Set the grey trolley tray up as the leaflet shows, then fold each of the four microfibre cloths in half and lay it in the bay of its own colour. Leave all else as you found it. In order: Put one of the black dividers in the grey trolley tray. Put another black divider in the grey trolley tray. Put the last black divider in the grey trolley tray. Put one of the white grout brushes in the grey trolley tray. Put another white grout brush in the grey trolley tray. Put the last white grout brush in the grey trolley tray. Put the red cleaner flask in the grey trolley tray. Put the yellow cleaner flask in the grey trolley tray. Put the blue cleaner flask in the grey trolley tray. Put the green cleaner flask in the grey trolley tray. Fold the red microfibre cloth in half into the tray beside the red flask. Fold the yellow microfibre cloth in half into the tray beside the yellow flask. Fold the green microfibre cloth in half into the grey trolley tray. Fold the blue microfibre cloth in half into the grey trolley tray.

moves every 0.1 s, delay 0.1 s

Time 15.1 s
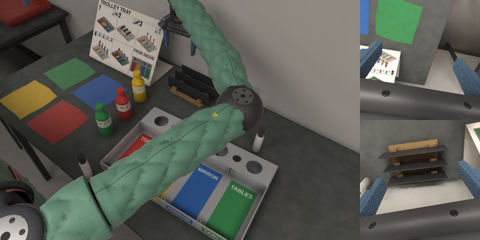C549 R500667490500600499412500547110e536628369 L335639536502600503422500562110e237622462

R506511497501482500500 L528503485503502497500e508492506
R506510497501482500500 L528502485503502497500
R507511497500482500500 L527503484503501497500
R507511497500482500500 L528503484503501497500
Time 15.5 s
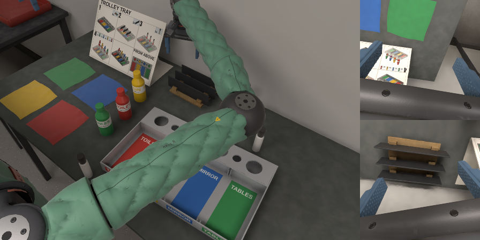C549 R503672490500600500403500523110e537631368 L347641530506600507423500564110e239620463

R506511497500482500500 L528502485503502497500
R506510497500483500500 L528502485503502497500
R506511497500483500500e497507504 L528503484503502497500e510489507
R507511497500482500500e498506504 L528503484503501497500e511487507
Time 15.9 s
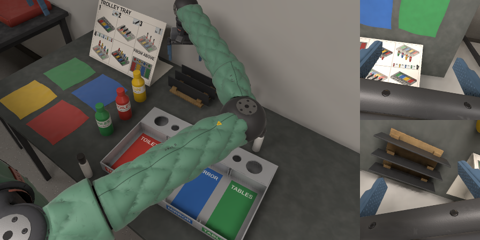C549 R505677489500600500400500497110e538634367 L359643525510599511425500566110e242617465

R506511497500482500500 L528502484503501497500e513486508
R506511497500483500500 L527502485503502497500e513488508
R506511497500482500500 L528503485503502497500e514488509
R507510497501482500500 L528502485503502497500e515487509
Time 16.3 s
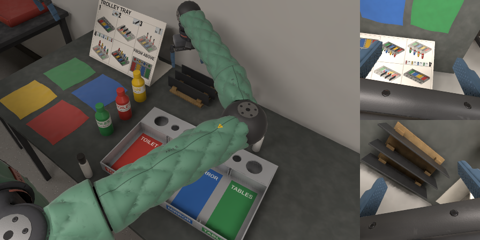C549 R508683488500600499404500471110e539636366 L370645519514598515426500568110e245613467

R507510497501482500500 L528502484503502497500
R507511496500482500500 L528502484503501497500
R506510497500482500500 L528503484503501497500
R506510497500483500500 L527502485503502497500
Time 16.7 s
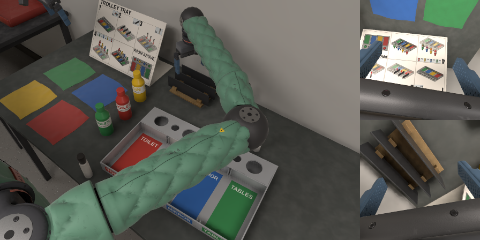C549 R511688488500600500415500447110e540639364 L382647513518596519428500569110e251609470

R506511497500483500500 L528503485503502497500e519486510
R506511497500482500500 L528502485503502497500e521485510
R506510497500483500500 L527502485503502497500e520485509
R505508497500486500500 L522501487502501497500
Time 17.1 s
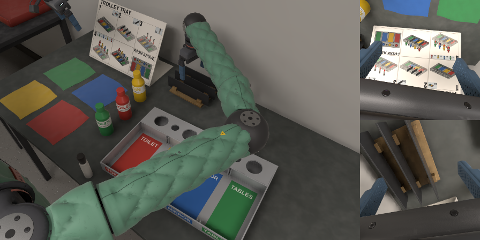C549 R513693487500600499431500427110e541641363 L394649508522595523430500571110e257603473

R504506498501489500500 L517500490502501498500
R502503498501494500500 L509500494
L503499496500500499500
hold
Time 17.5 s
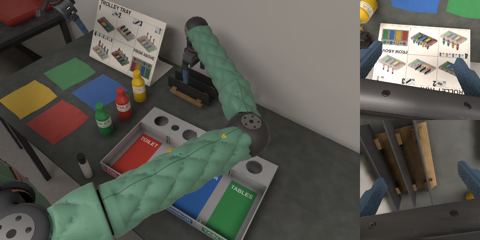C549 R514695487500600500439500421110e541642362 L398649505524594524430500572110e259601474

hold
hold
hold
hold
R500497498 L500497497
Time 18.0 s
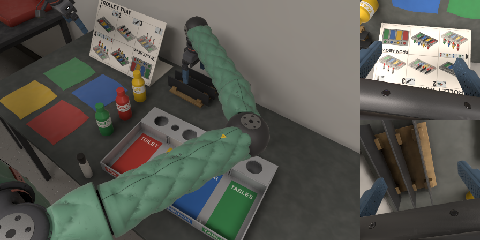C549 R514695487500600500439500421110e541642362 L398649505525594524430500572110e259602474

hold
L500497498
R500499498
hold
R500500499500500500460
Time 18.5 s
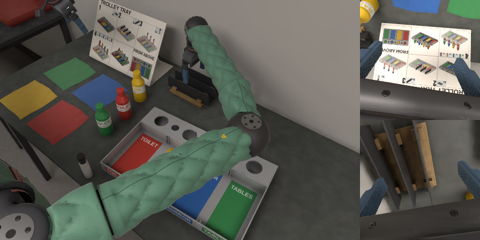C549 R514695487500600500439500421110e541642362 L398649505525594524430500572110e259601474

R498503500500500500460
R495507501500500500460
R492512502500500500460e492505513
R491514503500500500460e491508514
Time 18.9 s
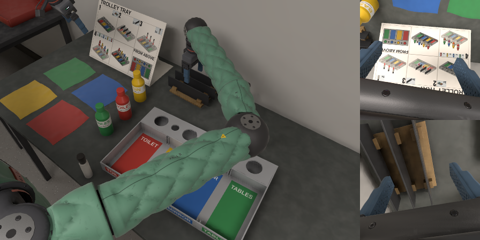C549 R513697487500600500439500421065e541643363 L398649505525594524430500571110e259601474

R491515504500500500473e491509513
R492516503e491513513
R494517502e492512511
R495519501e493513508
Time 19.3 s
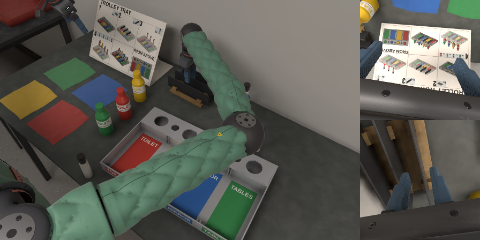C549 R509704489500600500439500421030e539646366 L398649505525594524430500571110e259601474

R497521499
R498521499
R499520500
R500520499
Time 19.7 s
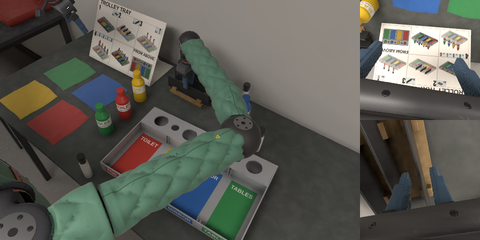C549 R508714490500600500439500421030e538651367 L398649505525594524430500572110e259602474

R500517498
R500510499
R500504499
hold
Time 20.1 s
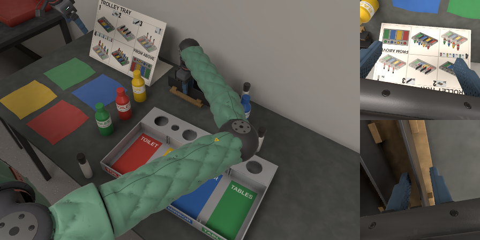C549 R508720490500600500439500421030e537655367 L398649505525594524430500571110e259602474

hold
R499498498500501500470
hold
R500499499
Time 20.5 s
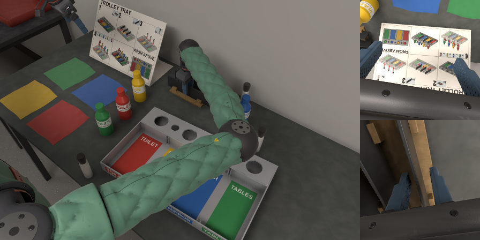C549 R508720490500600500438500421024e538655367 L398649505525594524430500571110e259602474

hold
hold
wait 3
R500493498
R500488498
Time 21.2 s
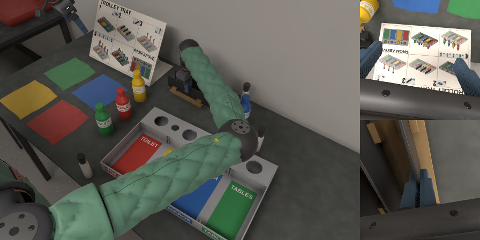C549 R508720490500600500438500421003e538654367 L398649505525594524430500572110e259602474

R500481499
R499476498e497489506
R499469496
R498465493500502500500
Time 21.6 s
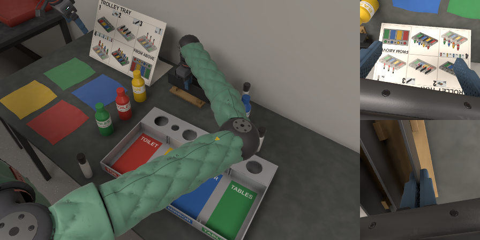C549 R508713490500600500438500421003e539649366 L398649505525594524430500572110e259602474

R497461490500503500500
R496457486500503500500
R494460480500504500500e505485493
R491464475500505500500e507485489 Le505496503
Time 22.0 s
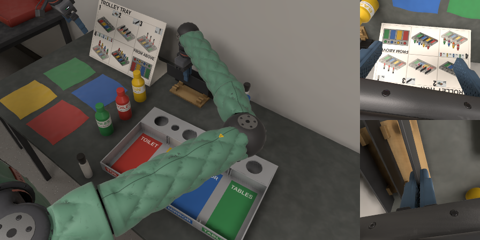C549 R506697485500600500435500424003e542642362 L398649505525594524430500572110e259601474

R491478474500509500500e507491489
R490490474500514501500
R489497469499517501500
R487499463499519500500
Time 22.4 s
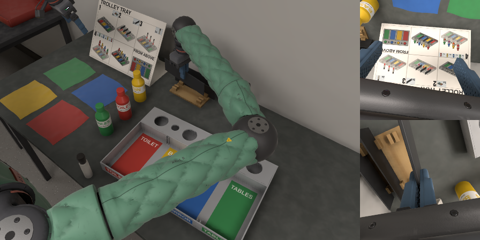C549 R502689475500600501424500435003e546639354 L398649505525594524430500572110e259602474

R485502459500519500500
R484501458500518500500e510503479
R484501458500518501500 L500498498
R484500458500519501500
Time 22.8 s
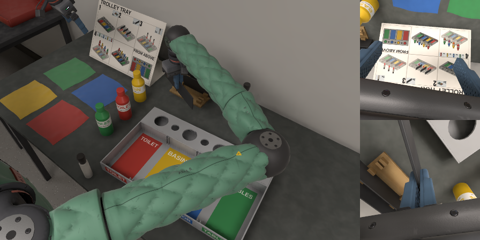C549 R496690458501600500409501458003e552640343 L398649505525594524430500572110e259602474

R485501458499519501500
R485501459499518500500
R485502459500518500500
R485501459500518500500e506503480
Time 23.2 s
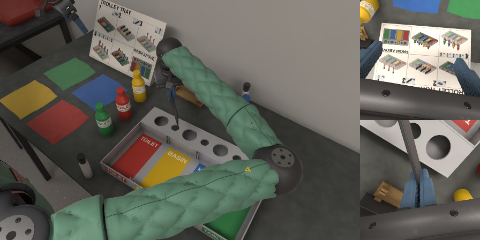C549 R490691441501600500401501483003e555642332 L398649505525594524430500572110e259602474

R484501458500519501500e506500479
R484501459500518501500
R484503458499518501500
R485500459499518500500
